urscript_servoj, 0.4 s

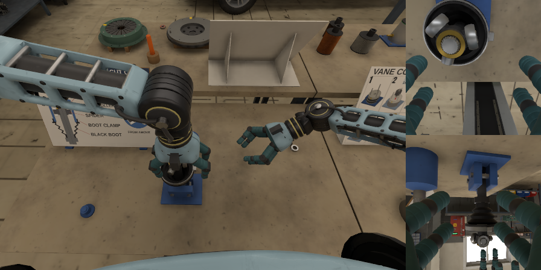R joints 72 69 -102 102 -38 52 -9, 394 -164 152, -11 82 -56, -99 -14 0, 44, tips 19 -30 131, 19 30 131, -19 30 131, -19 -29 131. L joints 108 25 -101 126 -79 78 2, 309 27 258, 0 0 -100, -10 -99 0, 88, tips 19 52 131, 19 -52 131, -19 -52 131, -19 52 131. Torso joints 755. Base. Head -4 56. Camera 124 -7 663, 55 -4 -83, -8 -100 0
servoj([1.2523, 1.2103, -1.7765, 1.7855, -0.6596, 0.9139, -0.1619]) # right
rq_move(155) # right
set_thumb([0.019, -0.030, 0.131]) # right
set_index([0.019, 0.030, 0.131]) # right
set_middle([-0.019, 0.030, 0.131]) # right
set_ring([-0.019, -0.029, 0.131]) # right
servoj([1.8801, 0.4386, -1.7673, 2.1954, -1.3816, 1.3605, 0.0359]) # left
rq_move(55) # left
set_thumb([0.019, 0.052, 0.131]) # left
set_index([0.019, -0.052, 0.131]) # left
set_middle([-0.019, -0.052, 0.131]) # left
set_ring([-0.019, 0.052, 0.131]) # left
set_torso([0.755])
set_base([0.000, 0.000, 0.0000])
set_head([-0.0783, 0.9790])

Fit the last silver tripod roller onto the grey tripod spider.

servoj([1.4653, 1.1699, -1.9603, 1.6676, -1.1820, 0.9919, 0.1042]) # right
set_thumb([0.019, -0.031, 0.131]) # right
set_ring([-0.019, -0.029, 0.130]) # right
servoj([1.8728, 0.4416, -1.7786, 2.2088, -1.3974, 1.3496, 0.0460]) # left
set_base([0.000, 0.000, -0.0001])
